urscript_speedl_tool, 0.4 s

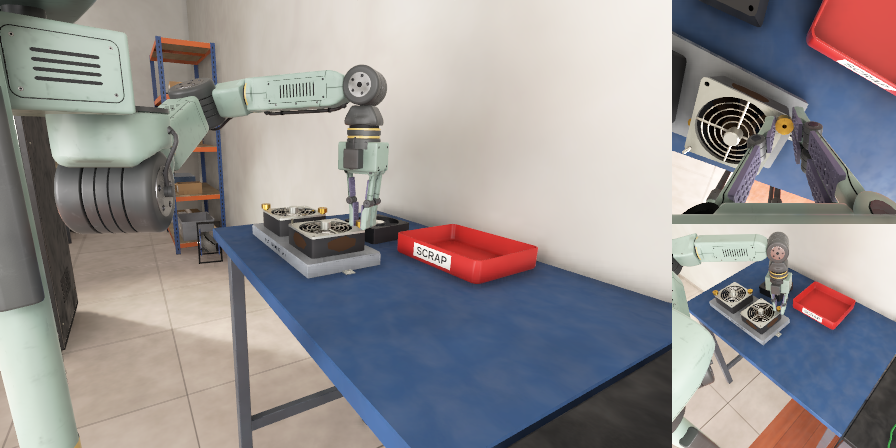R 52 162 714, 0 100 0, 83 0 -56, 20. Base. Camera 255, 0 24 97, 100 -1 0

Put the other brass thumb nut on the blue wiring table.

speedl(in_tool([0.000, 0.000, -0.007, 0.00, 0.00, -2.23]), a=5)
rq_move(227)
set_base([0.000, 0.000, 0.000])
